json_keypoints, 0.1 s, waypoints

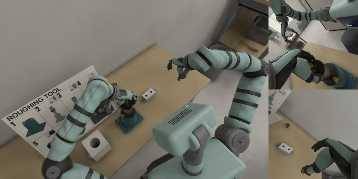R 481 -152 247, 0 0 -100, 100 3 0, 60, tips 13 3 105, 20 76 106, 6 76 105. L 455 107 192, 1 0 -100, 0 100 0, 44, tips 14 -10 105, 20 -66 105, 5 -66 105. Camera 133 205 816, 51 -21 -83, -43 -90 -3
{"right": {"points": [480.2, -151.6, 366.9, 440.7, -152.7, 246.7, 520.9, -150.4, 247.1], "thumb": [13.0, 3.0, 104.5], "index": [19.7, 75.6, 105.6], "middle": [5.6, 75.9, 105.2]}, "left": {"points": [454.7, 106.4, 312.3, 455.5, 138.5, 192.4, 455.3, 74.7, 192.3], "thumb": [13.6, -9.7, 104.7], "index": [20.1, -65.8, 105.2], "middle": [4.8, -66.3, 105.0]}}

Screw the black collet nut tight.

{"right": {"points": [481.9, -151.5, 366.4, 441.9, -152.4, 246.3, 522.3, -150.4, 246.4], "thumb": [12.6, 2.3, 104.5], "index": [20.6, 76.3, 105.5], "middle": [5.7, 76.1, 105.2]}, "left": {"points": [455.3, 107.0, 312.1, 459.2, 139.5, 191.9, 454.8, 72.6, 192.3], "thumb": [13.9, -7.2, 104.6], "index": [20.1, -66.8, 105.2], "middle": [4.7, -68.6, 105.1]}}
